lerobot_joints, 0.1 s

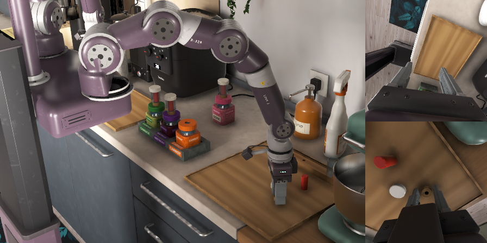R joints 35 70 26 61 -1 22 1, 425 -441 31, 1 -1 -100, -57 -82 1, 37. L joints 36 28 38 102 0 13 -117, 323 379 180, -1 -1 -100, 99 16 -1, 69. Torso joints 964. Base. Camera -495 -1311 914, 51 73 -46, 81 -59 -5
{"right_j1.pos": 34.6, "right_j2.pos": 69.8, "right_j3.pos": 26.2, "right_j4.pos": 61.5, "right_j5.pos": -0.7, "right_j6.pos": 21.9, "right_j7.pos": 0.9, "right_grip.pos": 39, "left_j1.pos": 36.1, "left_j2.pos": 28.2, "left_j3.pos": 37.7, "left_j4.pos": 101.7, "left_j5.pos": -0.1, "left_j6.pos": 13.0, "left_j7.pos": -116.7, "left_grip.pos": 74, "t1.pos": 964.4, "forward.pos": 0.0, "left.pos": 0.0, "turn_left.pos": 0.0}

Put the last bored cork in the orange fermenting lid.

{"right_j1.pos": 34.6, "right_j2.pos": 69.9, "right_j3.pos": 26.1, "right_j4.pos": 61.3, "right_j5.pos": -0.8, "right_j6.pos": 22.1, "right_j7.pos": 1.0, "right_grip.pos": 15, "left_j1.pos": 36.1, "left_j2.pos": 28.2, "left_j3.pos": 37.7, "left_j4.pos": 101.7, "left_j5.pos": -0.2, "left_j6.pos": 13.1, "left_j7.pos": -116.6, "left_grip.pos": 74, "t1.pos": 964.4, "forward.pos": 0.1, "left.pos": 0.0, "turn_left.pos": 0.0}
